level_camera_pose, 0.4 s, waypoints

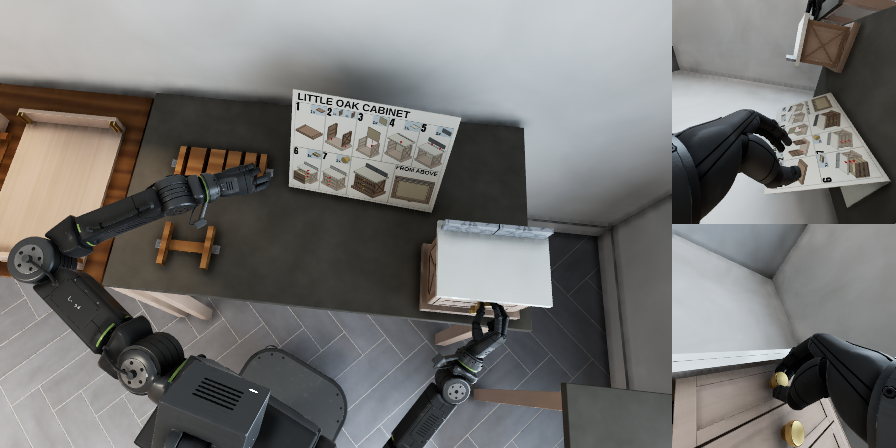R 359 1037 166, 10 0 100, 73 -68 -7, 13, tips 8 26 103, 18 52 105, 3 51 104, -8 36 47, -18 35 43. L -177 966 455, 35 71 61, -93 35 12, 28, tips 13 -19 104, 20 -59 105, 5 -60 106, -8 -34 55, -18 -33 50. Base. Camera 2087, 1 94 33, 100 -1 0
R590759292510500600573432493013t500500500i500500500m500500500r500500500l500500500 L456742364535571561407535512028t500500500i500500500m500500500r500500500l500500500 B500500500

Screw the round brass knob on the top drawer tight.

R590760292510500600574433493014t499499500i501500500m502502501r500500501l501499500 Lt500501500m500499500r500499500l501500499
